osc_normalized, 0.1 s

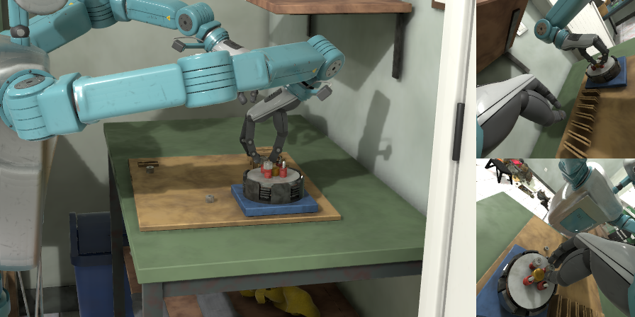R 556 -281 108, -1 0 -100, -89 46 1, 16, tips 15 31 125, 24 62 126, 7 62 125. L 625 -67 175, 14 -21 -97, -53 81 -26, 1, tips 16 -35 124, 16 -59 125, 7 -43 74. Base. Camera -153 -1614 561, 42 86 -29, 90 -44 1

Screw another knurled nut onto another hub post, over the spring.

[0.003, 0.000, -0.003, 0.000, 0.000, 0.000, 0.66, 0.000, 0.000, 0.000, 0.000, 0.000, 0.000, 0.000, 0.000, 0.000, 0.000, 0.000, 0.000, 0.000, 0.000, 0.000, 0.97, 0.000, 0.000, 0.000, 0.000, 0.000, 0.000, 0.000, 0.000, 0.000, 0.000, 0.000, 0.000]
